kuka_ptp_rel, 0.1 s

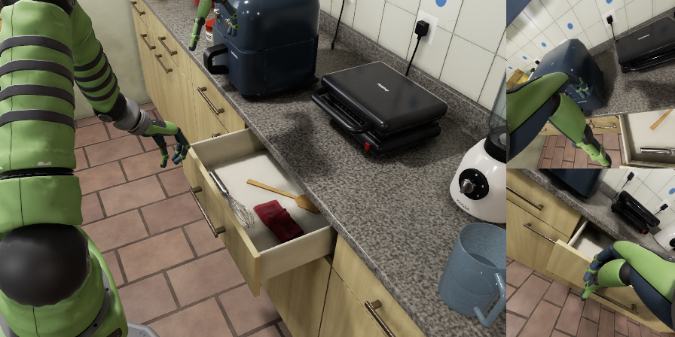R joints -61 61 -17 110 104 -36 -43, 503 120 129, 5 -2 -100, 94 -33 5, 18, tips 15 24 147, 23 58 144, 6 58 143. L joints -18 26 -1 93 -46 37 42, 699 132 418, 0 0 -100, -100 0 0, 118, tips 15 27 141, 23 -110 144, 6 -110 144. Torso joints 476. Camera -8 -707 893, 55 54 -64, 70 -71 0

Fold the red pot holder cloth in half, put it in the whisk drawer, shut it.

R: PTP_REL {A1 0.41, A2 3.04, A3 -0.52, A4 -1.10, A5 -2.28, A6 1.13, A7 3.14}
R: GRIP(18.6)
